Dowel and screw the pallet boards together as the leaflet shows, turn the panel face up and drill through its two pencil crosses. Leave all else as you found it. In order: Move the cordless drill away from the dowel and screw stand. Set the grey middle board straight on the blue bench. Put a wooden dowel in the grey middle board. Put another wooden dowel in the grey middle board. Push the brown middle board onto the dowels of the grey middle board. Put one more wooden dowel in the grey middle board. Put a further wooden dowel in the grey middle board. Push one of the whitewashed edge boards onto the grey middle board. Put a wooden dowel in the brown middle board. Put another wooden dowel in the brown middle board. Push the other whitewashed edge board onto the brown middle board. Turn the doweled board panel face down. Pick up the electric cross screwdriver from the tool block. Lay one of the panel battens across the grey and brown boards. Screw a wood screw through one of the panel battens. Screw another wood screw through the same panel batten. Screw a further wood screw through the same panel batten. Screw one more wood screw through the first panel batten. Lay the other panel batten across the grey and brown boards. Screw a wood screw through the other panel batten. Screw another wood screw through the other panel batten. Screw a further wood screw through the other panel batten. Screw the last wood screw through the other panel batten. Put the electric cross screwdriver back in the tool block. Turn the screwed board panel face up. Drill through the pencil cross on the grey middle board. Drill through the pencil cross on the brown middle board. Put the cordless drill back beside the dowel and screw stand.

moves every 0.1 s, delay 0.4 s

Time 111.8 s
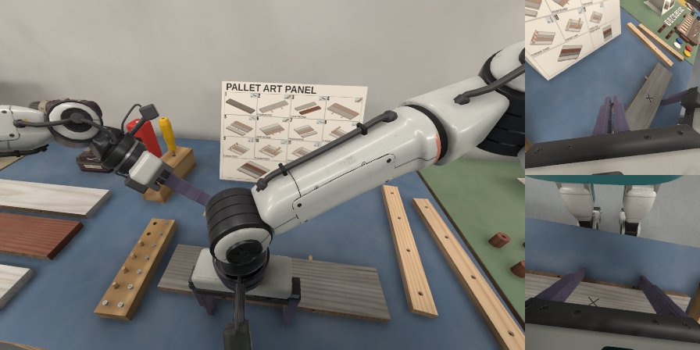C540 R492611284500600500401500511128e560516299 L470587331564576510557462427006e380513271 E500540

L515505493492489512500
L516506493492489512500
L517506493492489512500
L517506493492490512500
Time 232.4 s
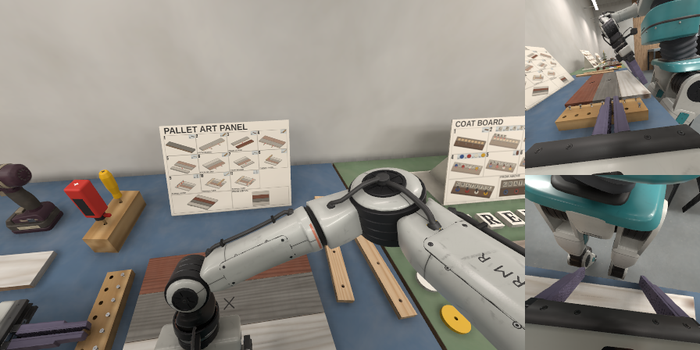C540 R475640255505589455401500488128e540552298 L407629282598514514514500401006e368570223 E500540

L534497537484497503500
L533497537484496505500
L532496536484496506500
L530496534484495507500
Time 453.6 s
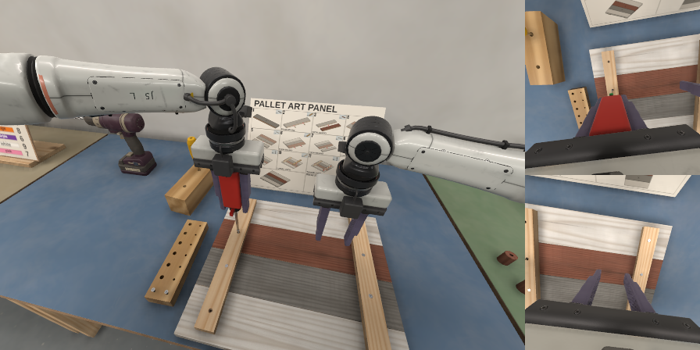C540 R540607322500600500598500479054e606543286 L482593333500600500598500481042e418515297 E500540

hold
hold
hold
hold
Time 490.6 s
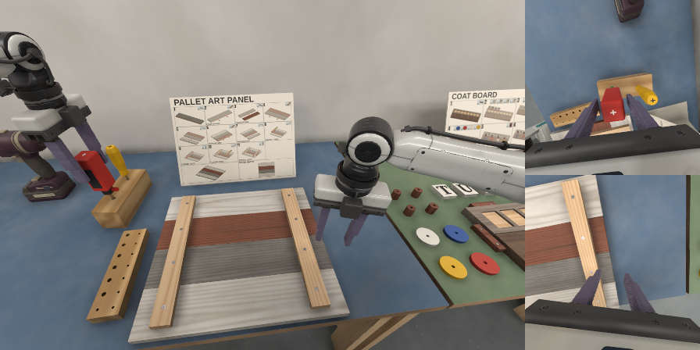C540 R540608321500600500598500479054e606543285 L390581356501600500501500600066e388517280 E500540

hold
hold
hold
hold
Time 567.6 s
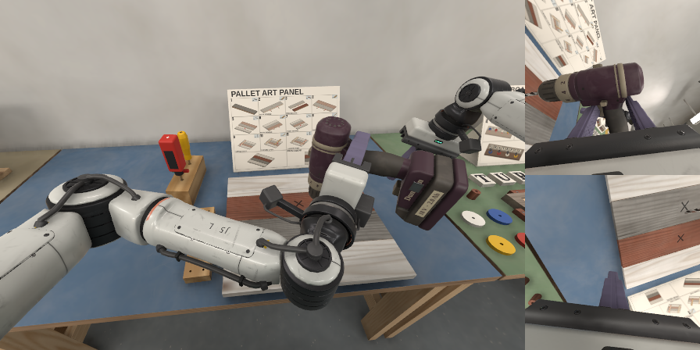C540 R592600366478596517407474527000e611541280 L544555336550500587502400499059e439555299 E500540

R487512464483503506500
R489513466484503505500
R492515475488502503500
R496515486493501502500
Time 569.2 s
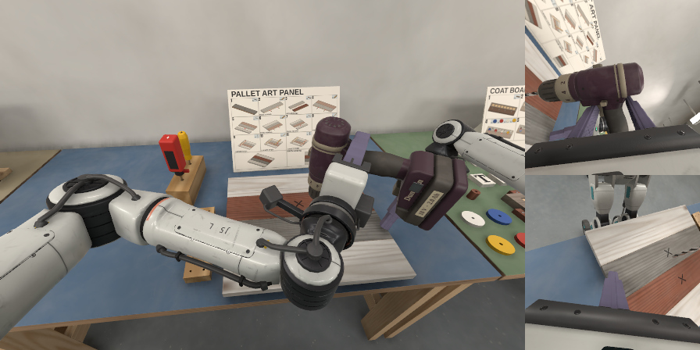C540 R580616336459587471415476548000e609551281 L544555336550500587502400499059e439555300 E500540

hold
L499494500
L499493500
hold
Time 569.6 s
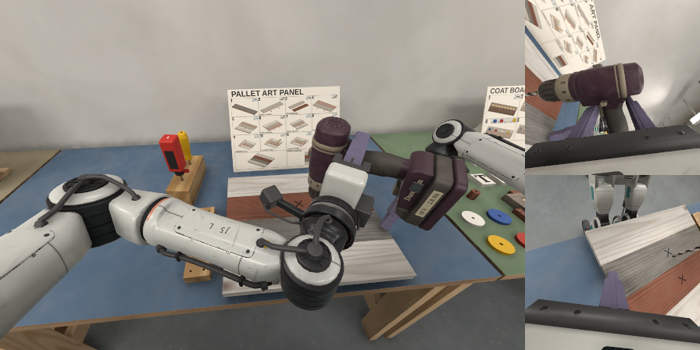C540 R580616336459587471415476548000e609551281 L544555336550500587502400499059e439555300 E500540

hold
hold
hold
hold
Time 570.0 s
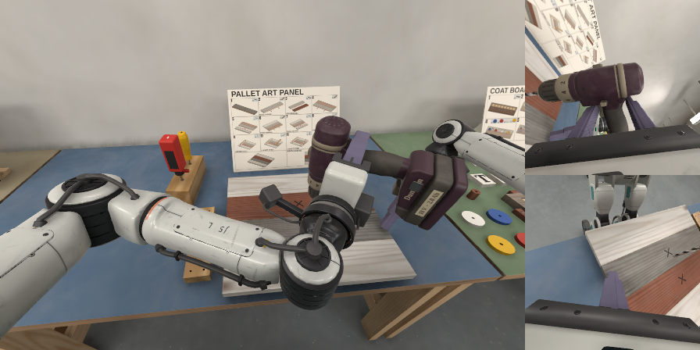C540 R580616336459587471415476548000e609551281 L544554336550500587502400499059e439555300 E500540

hold
hold
hold
hold
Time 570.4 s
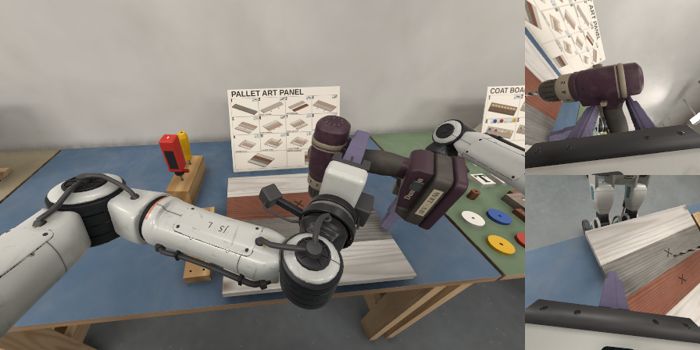C540 R580616336459587471415476548000e609551281 L544554336550500587502400499059e439555300 E500540

hold
hold
hold
hold
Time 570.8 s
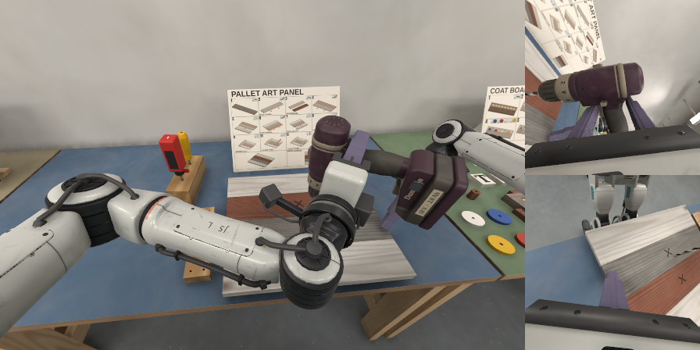C540 R580616336459587471415476548000e609551281 L544554336550500587502400499059e439555300 E500540

hold
hold
hold
hold
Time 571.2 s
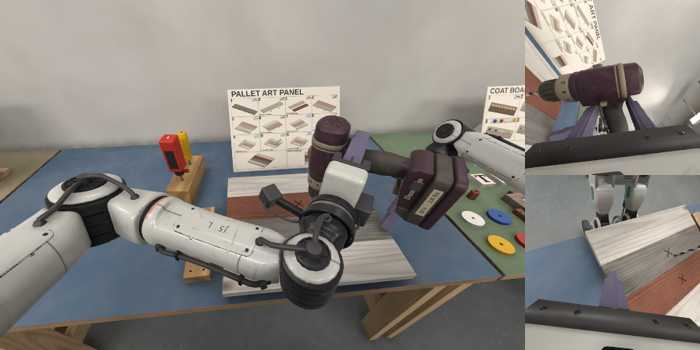C540 R580616336459587471415476548000e609551281 L544554336550500587502400499059e439555300 E500540

hold
hold
hold
hold
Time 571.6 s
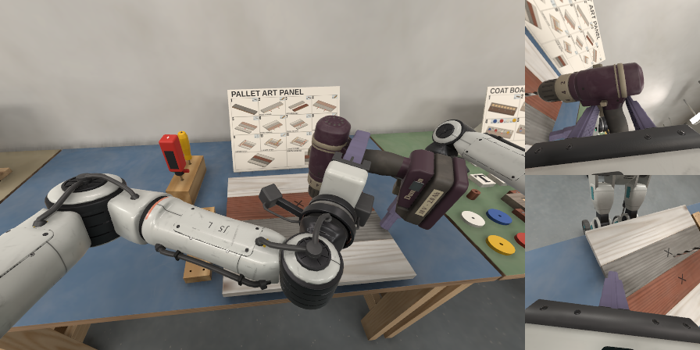C540 R580616336459587471415476548000e609551281 L544554336550500587502400499059e439555300 E500540

hold
hold
hold
hold
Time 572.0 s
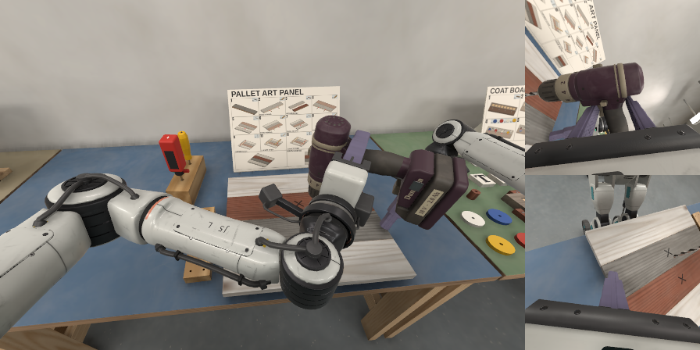C540 R580616336459587471415476548000e609551281 L544554336550500587502400499059e439555300 E500540

hold
hold
hold
hold
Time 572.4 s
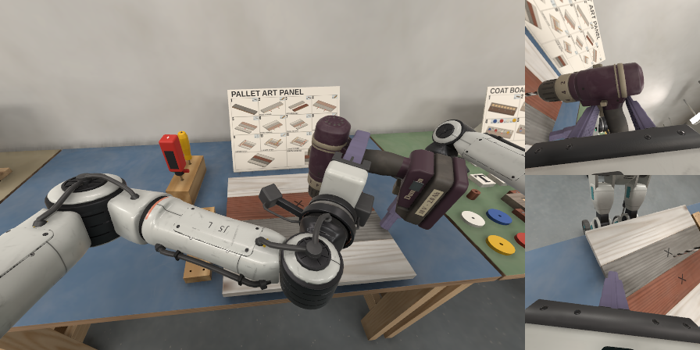C540 R580616336459587471415476548000e609551281 L544554336550500587502400499059e439555300 E500540

hold
hold
hold
hold
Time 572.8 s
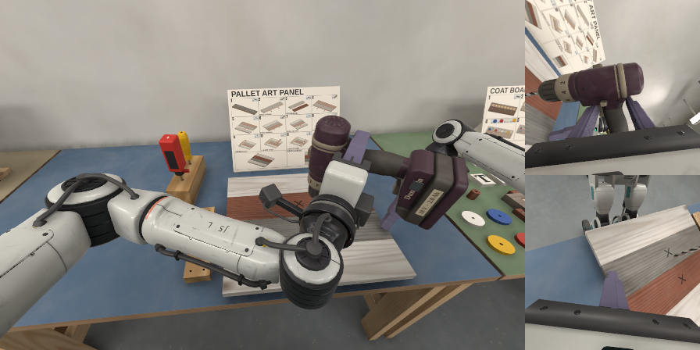C540 R580616336459587471415476548000e609551281 L544554336550500587502400499059e439555300 E500540

hold
hold
hold
hold
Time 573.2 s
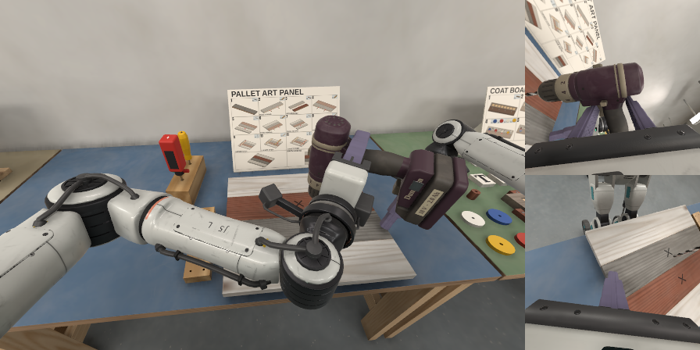C540 R580616336459587471415476548000e609551281 L544554336550500587502400499059e439555300 E500540

hold
hold
hold
hold
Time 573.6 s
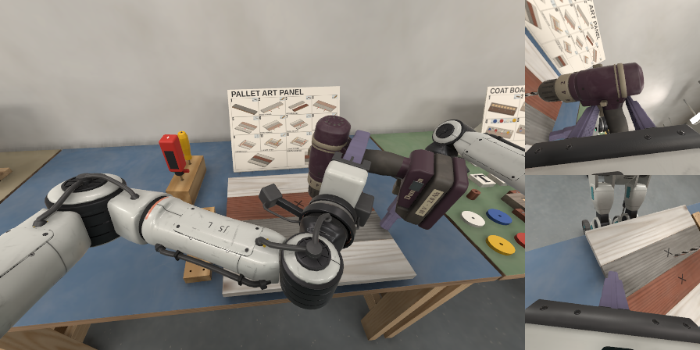C540 R580616336459587471415476548000e609551281 L544554336550500587502400499059e439555300 E500540

hold
hold
hold
hold
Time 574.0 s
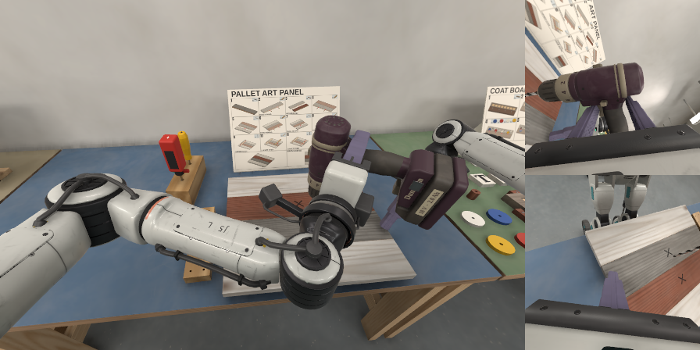C540 R580616336459587471415476548000e609551281 L544554336550500587502400499059e439555300 E500540

hold
hold
hold
hold
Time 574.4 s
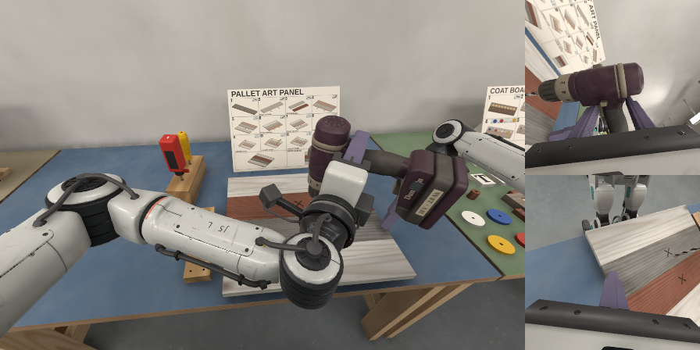C540 R580616336459587471415476548000e609551281 L544554336550500587502400499059e439555300 E500540

hold
hold
hold
hold
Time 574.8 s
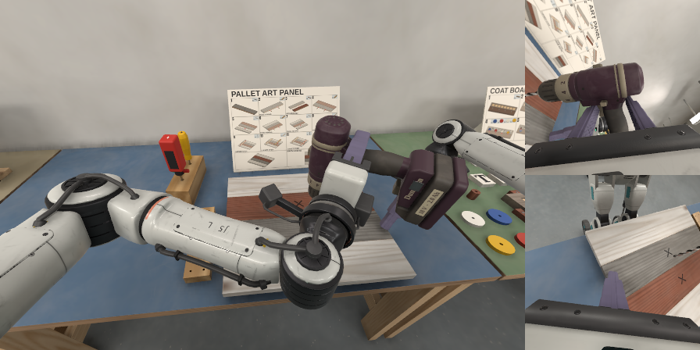C540 R580616336459587471415476548000e609551281 L544554336550500587502400499059e439555300 E500540

hold
hold
hold
hold
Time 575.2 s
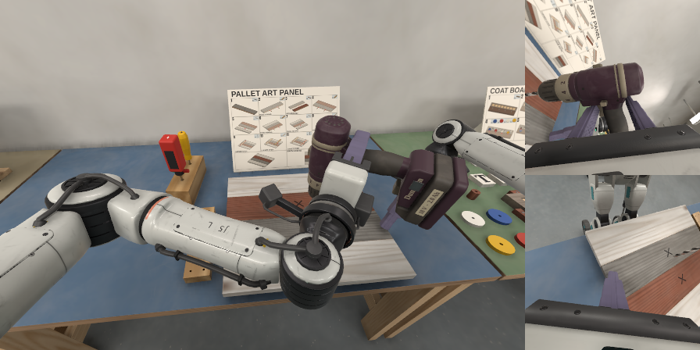C540 R580616336459587471415476548000e609551281 L544554336550500587502400499059e439555300 E500540

hold
hold
hold
hold
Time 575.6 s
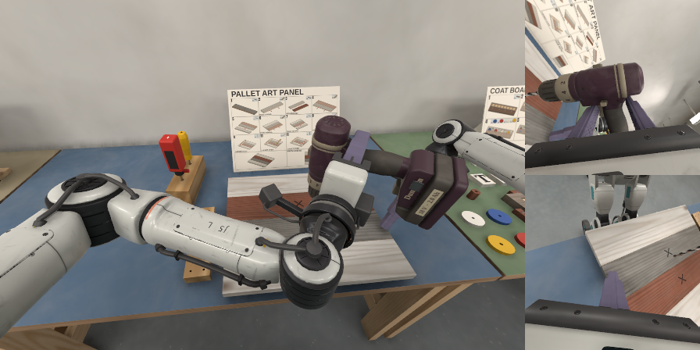C540 R580616336459587471415476548000e609551281 L544554336550500587502400499059e439555300 E500540

hold
hold
hold
hold
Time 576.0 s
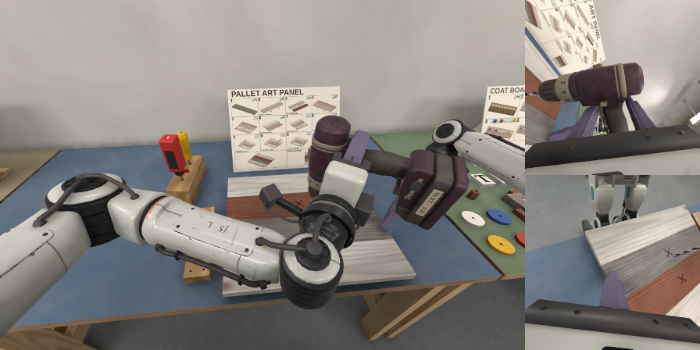C540 R580616336459587471415476548000e609551281 L544554336550500587502400499059e439555300 E500540

hold
hold
hold
hold
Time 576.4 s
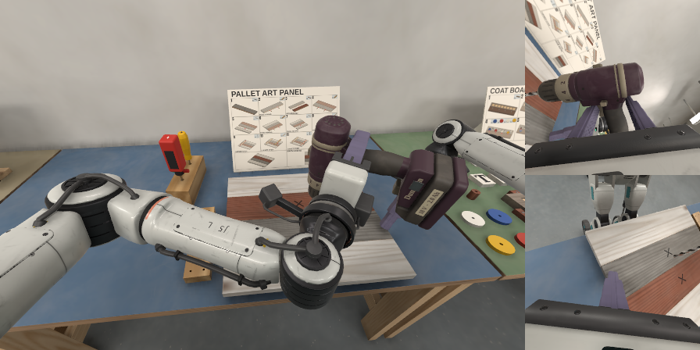C540 R580616336459587471415476548000e609551281 L544554336550500587502400499059e439555300 E500540

hold
hold
hold
hold
